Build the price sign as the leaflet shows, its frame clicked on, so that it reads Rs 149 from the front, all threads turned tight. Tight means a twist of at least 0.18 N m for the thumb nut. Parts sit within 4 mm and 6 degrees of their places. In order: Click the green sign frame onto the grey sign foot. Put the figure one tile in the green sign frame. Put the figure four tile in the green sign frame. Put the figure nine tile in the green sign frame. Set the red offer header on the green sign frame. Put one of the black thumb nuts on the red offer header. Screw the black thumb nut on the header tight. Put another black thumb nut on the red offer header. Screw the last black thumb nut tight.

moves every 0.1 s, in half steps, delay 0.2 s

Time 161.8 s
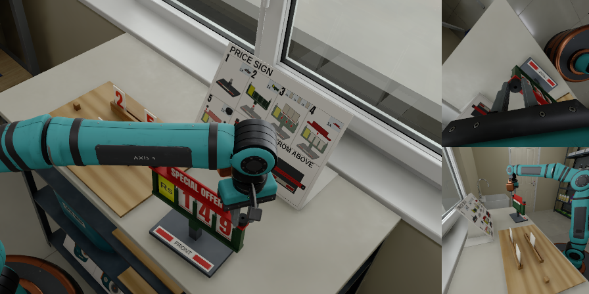C546 R524721404500600500402500480025

R496498501500636500500
R496496500500636500500
R497498500500638500500
R497498500500638500500
R497498501500636500500
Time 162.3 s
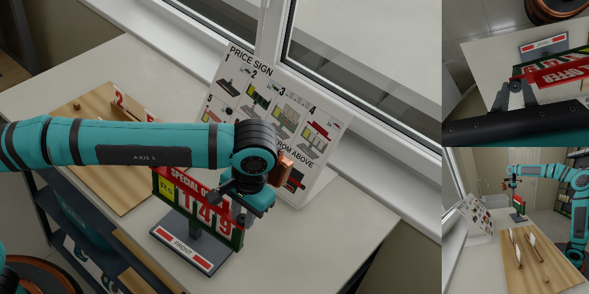C546 R524721404500600500432500574025

R496498501500630500500
R496498500500606500500
R496498500500576500500
R496498501500554500500
R497498499500546500500
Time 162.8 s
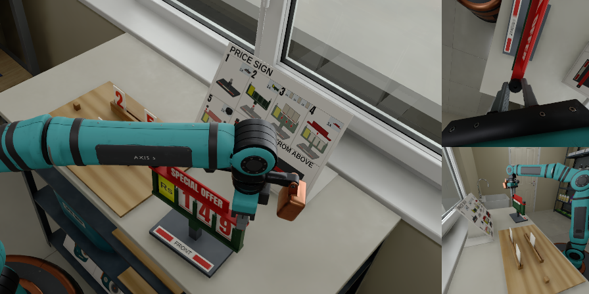C546 R524721404500600500524500597025

R497498499500544500500
R497498499500544500500
R497498499500564500500
R497498500500594500500
R497498500500620500500
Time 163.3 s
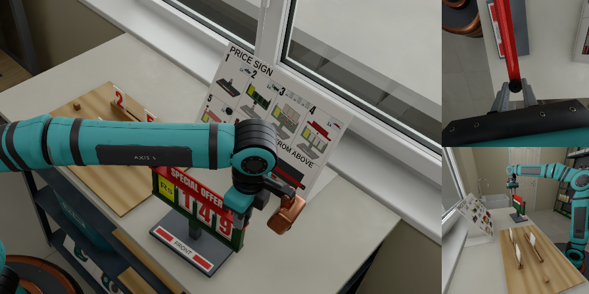C546 R524721404500600500559500581025

R497498500500632500500
R497498501500636500500
R496498501500636500500
R496498500500636500500
R496498500500636500500
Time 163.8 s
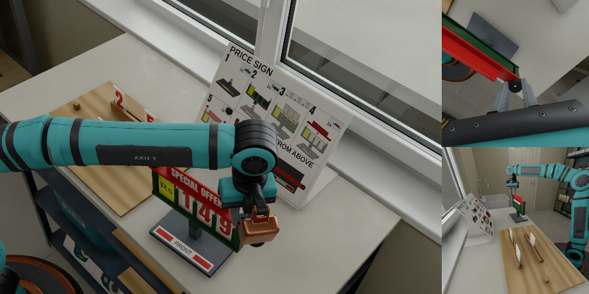C546 R524721404500600500600500509025

R496498499500636500500
R497498499500636500500
R497498500500626500500
R497498500500586500500
R496496500500542500500
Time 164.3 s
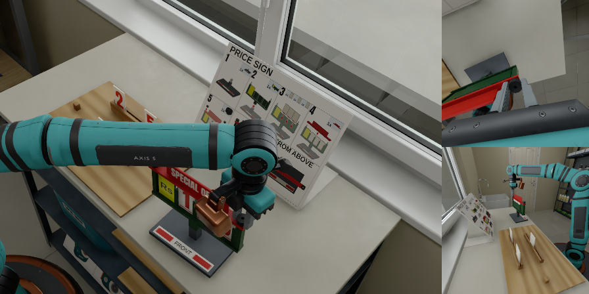C546 R524721404500600500559500419025

hold
hold
hold
R496496499500486500510
R496496499500464500509
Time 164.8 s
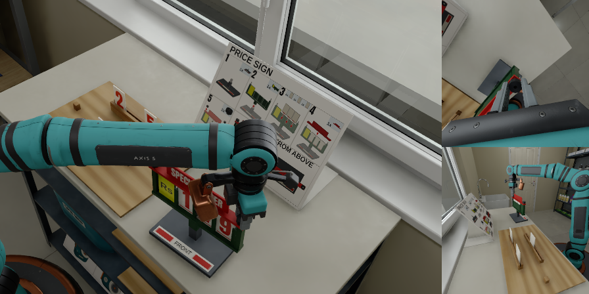C546 R524721404500600500525500403025

R496498499500428500500
R498498499500396500500
R497498501500376500500
R497496500500370500500
R497496500500368500500
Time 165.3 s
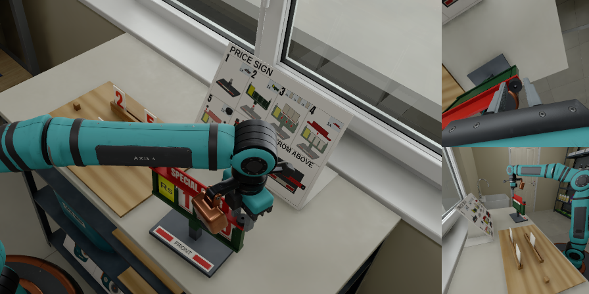C546 R524721404500600500565501424034

R497498499500368500500
R498498501499366498500
R496498501502366498500
R496496500502366498500
R496496499500368500500
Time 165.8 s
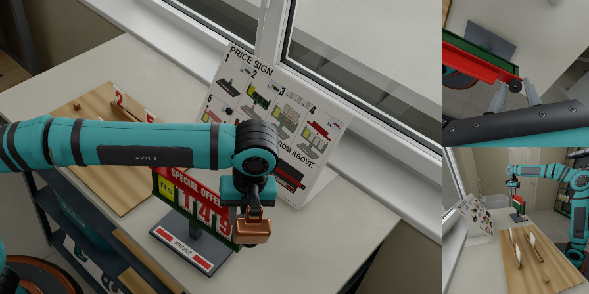C546 R524722404499600500599501514034

R498496499500368500500
R497498500500368500500
R497498500502368499500
R497498499502368499500
R497496499502366499500
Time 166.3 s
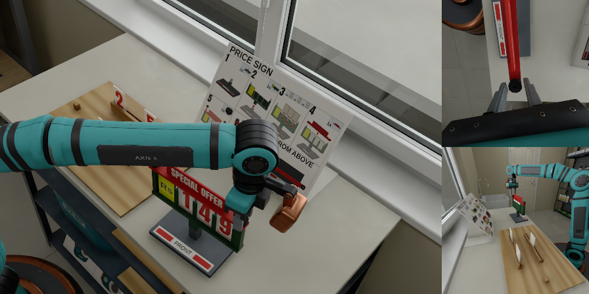C546 R524722404499600500541501591034

R498496500500366500500
R496496500500366498500
R496496501501368498500
R496496500503368499500
R497498500502368501500
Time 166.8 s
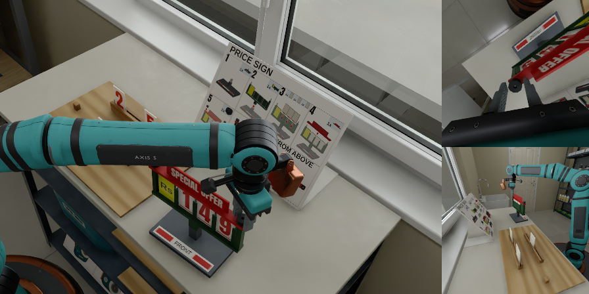C546 R524721405500600500444500583034

R499498498500368500500
R497498499500368500500
R496496499500368500500
R496496500500366500500
R498496500500366500500
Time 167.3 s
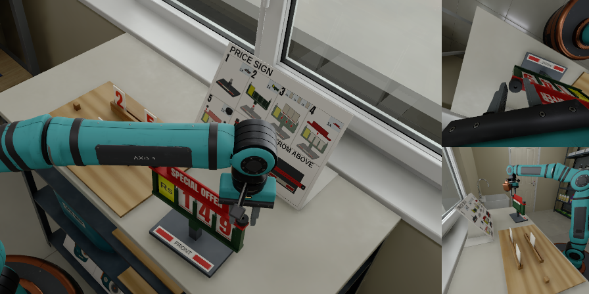C546 R524721404500600500400500497034

R498498499500366500500
R498498499500370500500
R497498500500400500500
R496496501500444500500
hold
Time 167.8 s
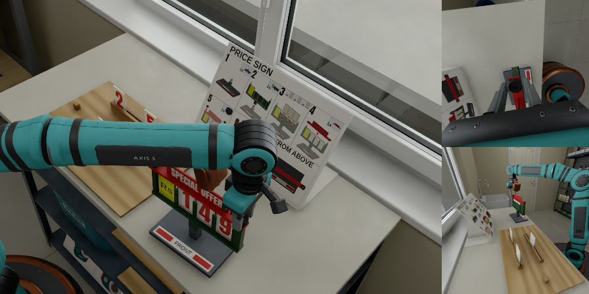C546 R524721404500600500449500414034

R497496499500496500500
R497498499
hold
R496498501500500500466
hold
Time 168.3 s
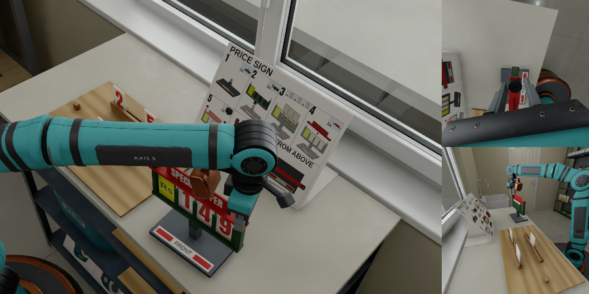C546 R524721404500600500463500407034

hold
hold
R497496499500502500500
R497496499500534500500
R497496499500578500500
R497496499500614500500
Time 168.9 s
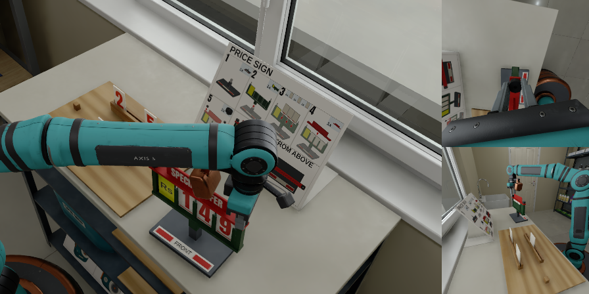C546 R524722404500600500462500408024

R497496499498630501500
R497496500499636501500
R497496500499636502500
R496496500500622500500
R496496499500594500500
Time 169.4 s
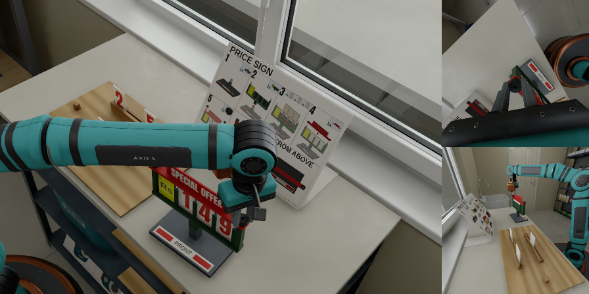C546 R524722404500600500405500470024

R496496500500566500500
R496496500500550500500
R496496501500546500500
R496496501500544500500
R497496499500550500500
